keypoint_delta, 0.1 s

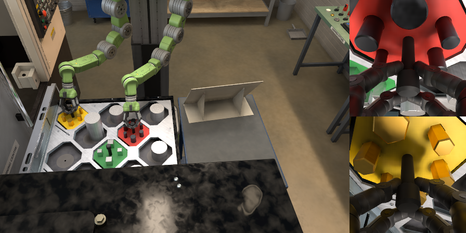R -604 1241 1178, -6 91 -42, 99 0 -13, 11, tips 18 -13 145, 18 14 146, -18 5 142, -18 -5 142. L -215 1239 1065, 4 85 -53, 100 0 7, 9, tips 19 13 145, 18 -13 145, -18 -5 142, -18 5 142. Base. Camera 1302, 2 73 68, 100 -2 0

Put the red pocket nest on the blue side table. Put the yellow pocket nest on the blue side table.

R500491500510501498489501501t500531481i500457470m500467476r500533476 L500493500490499499509499500t500471481i500542471m500532477r500468477 B500500500
